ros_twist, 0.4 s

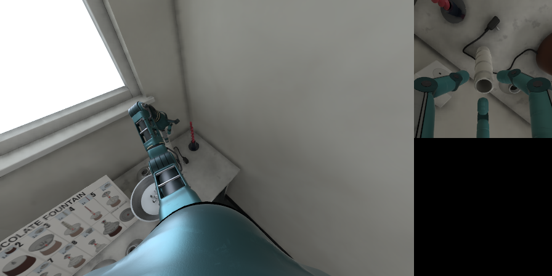R 610 241 230, 0 0 -100, -84 54 0, 49, tips 0 -33 153, 28 16 152, -29 17 152. Base. Head 0 51. Camera 106 0 838, 63 0 -78, 0 -100 0

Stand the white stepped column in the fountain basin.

twist: {linear: {x: 0.001, y: -0.001, z: -0.076}, angular: {x: 0.00, y: 0.00, z: 0.00}}
gripper: {position: 0.049}
thumb: {thumb_x: 0.000, thumb_y: 0.000, thumb_z: 0.000}
index: {index_x: 0.000, index_y: 0.000, index_z: 0.000}
middle: {middle_x: 0.000, middle_y: 0.000, middle_z: 0.000}
cmd_vel: {linear: {x: 0.000, y: 0.000}, angular: {z: 0.000}}
head: {pan: 0.00, tilt: 0.00}
